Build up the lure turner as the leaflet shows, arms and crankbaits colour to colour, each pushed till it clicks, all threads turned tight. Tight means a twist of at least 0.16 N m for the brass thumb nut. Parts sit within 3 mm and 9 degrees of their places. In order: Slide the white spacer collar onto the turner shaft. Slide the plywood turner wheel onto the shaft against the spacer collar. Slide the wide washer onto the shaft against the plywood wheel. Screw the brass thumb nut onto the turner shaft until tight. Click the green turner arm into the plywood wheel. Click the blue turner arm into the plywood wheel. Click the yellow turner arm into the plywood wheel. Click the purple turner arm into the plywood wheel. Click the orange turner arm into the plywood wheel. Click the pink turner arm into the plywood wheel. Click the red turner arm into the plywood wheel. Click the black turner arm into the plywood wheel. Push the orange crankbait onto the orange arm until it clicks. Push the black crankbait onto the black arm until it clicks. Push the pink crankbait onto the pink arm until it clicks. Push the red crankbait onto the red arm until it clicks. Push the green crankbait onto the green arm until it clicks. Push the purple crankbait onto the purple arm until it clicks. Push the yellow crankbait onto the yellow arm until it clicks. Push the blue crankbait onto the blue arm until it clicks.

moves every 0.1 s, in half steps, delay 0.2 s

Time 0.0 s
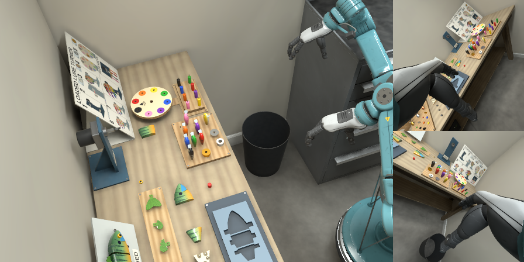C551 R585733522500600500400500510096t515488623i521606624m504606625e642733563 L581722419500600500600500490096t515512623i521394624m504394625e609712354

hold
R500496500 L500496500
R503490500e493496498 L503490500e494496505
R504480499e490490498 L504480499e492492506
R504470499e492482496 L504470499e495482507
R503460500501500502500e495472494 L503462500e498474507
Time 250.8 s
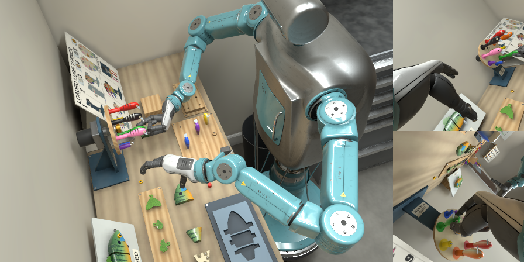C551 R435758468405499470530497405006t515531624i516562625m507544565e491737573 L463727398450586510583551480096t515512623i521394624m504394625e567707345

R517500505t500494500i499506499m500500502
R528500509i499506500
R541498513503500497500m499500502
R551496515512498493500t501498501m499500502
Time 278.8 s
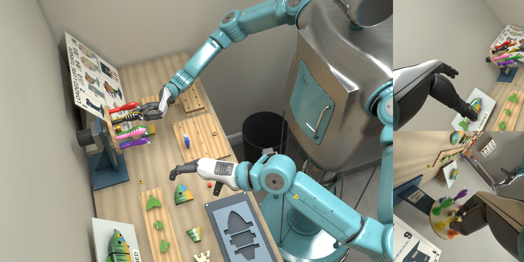C551 R432749476404496471529490405006t516531624i516559626m506545563e523718552 L487703377450586510584551481096t515512623i521394624m504394625e591697331

R511500504t500499500i500502500
R521500506t500495500i499506500m500500502
R534500511t499494500i499508500m500500504
R547500516507500497500m500499504
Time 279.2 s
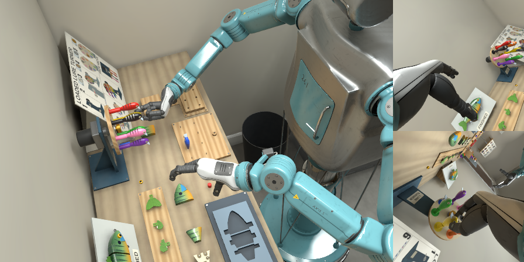C551 R435749477404496471529490405009t516529624i516562626m506545563e525718554 L487703377450586510584551481096t515512623i521394624m504394625e591697331

R552498517519498492500m500497505
R549496517531496488500m500498505
R544494513540494483500m500500503
R540494509548492479500m500500502
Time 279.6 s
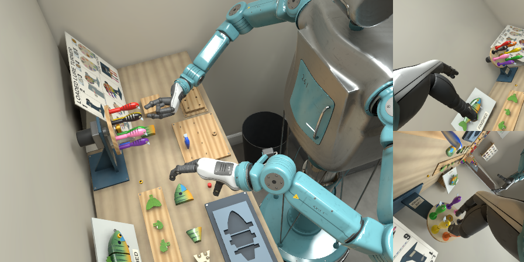C551 R445749480405504470530501404016t516525624i515569626m507542570e530714564 L487702377450586510584551481096t515512623i521394624m504394625e591697331

R537496504549490478500m500500502
R530498502545490479500m500500502
R523502500539490481500m500500502e458414498
R519504495538488480500m500501502e459428487
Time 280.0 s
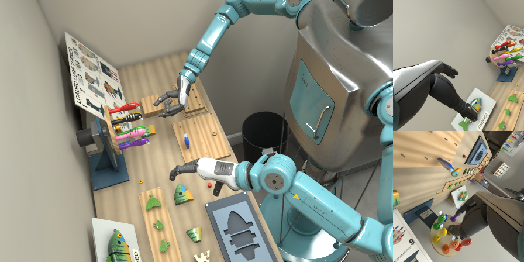C551 R453749481409528470538527411016t516524624i515569626m507542572e526699570 L487702377450586510584551481096t515512623i521394624m504394625e591697331

R518504491541484477500e459444474
R521504481545478476500
R518506478547474475500
R515508475545474473500
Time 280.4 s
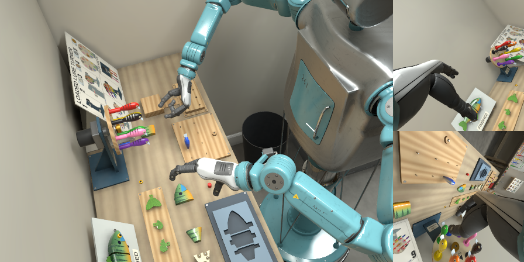C551 R457750480418550472552544427017t516524624i515569626m507543574e518687565 L487702377449586510584551481096t515512623i521394624m504394625e591697331

R514508476543474473500
R514510476541472474500
R515510477540468473500
R514508476539466471500
